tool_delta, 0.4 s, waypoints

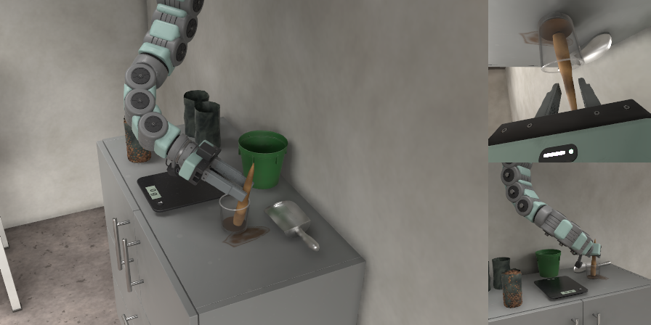R 14 738 1134, 85 41 -32, 34 1 94, 38. Camera 850, 1 51 86, 100 -2 0

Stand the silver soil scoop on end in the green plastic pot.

R500500445500500500522
